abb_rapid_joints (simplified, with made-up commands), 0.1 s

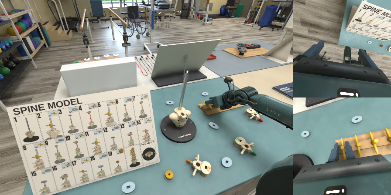R joints 17 71 -27 85 -111 36 5, 541 -520 56, 70 0 -71, 1 -100 0, 21. L joints 148 60 -118 108 -57 105 -135, 361 298 380, 0 0 -100, 0 -100 0, 110. Torso joints 324. Base. Head -18 38. Camera 112 -27 525, 75 -24 -62, -31 -95 0
T_ROB_R: MoveAbsJ [17.3,71.2,-26.9,84.7,-110.9,35.6,5.1], v10, fine, tool0;
T_ROB_R: g_MoveTo 20.5;
T_ROB_L: MoveAbsJ [148.3,60.3,-117.6,107.7,-56.9,105.3,-134.9], v10, fine, tool0;
T_ROB_L: g_MoveTo 110.0;
Set_torso [324.4];
Set_base [0.0,0.0,0.0];
Set_head [-18.1,38.0];

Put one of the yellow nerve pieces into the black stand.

T_ROB_R: MoveAbsJ [17.0,70.9,-27.0,84.5,-111.3,35.1,5.1], v50, fine, tool0;
Set_base [-0.2,0.0,0.0];
